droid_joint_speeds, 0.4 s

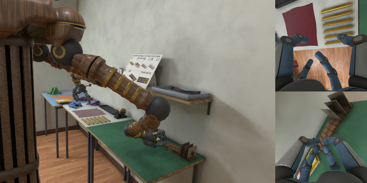R joints 50 65 -133 104 -21 -77 -49, 732 -264 79, 90 -21 -39, -32 30 -90, 18, tips 0 -19 179, 19 0 179, 0 19 178, -19 0 179. L joints -16 67 98 115 -47 -86 19, 543 628 195, 30 17 -94, 49 -87 0, 123, tips 0 83 179, 70 0 179, 0 -60 179, 13 0 156. Torso joints 381. Base. Camera -209 -1042 627, 65 74 -17, 76 -65 5

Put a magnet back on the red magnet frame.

[0.32, -0.12, -0.04, -0.06, -0.35, 0.15, 0.55, 0.91, 0.000, 0.000, 0.000, 0.000, 0.000, 0.000, 0.000, 0.000, 0.000, 0.000, 0.000, 0.000, 0.00, 0.00, 0.00, 0.00, 0.00, 0.00, 0.00, 0.37, 0.000, 0.000, 0.000, 0.000, 0.000, 0.000, 0.000, 0.000, 0.000, 0.000, 0.000, 0.000, 0.000, 0.000, 0.000, 0.000]
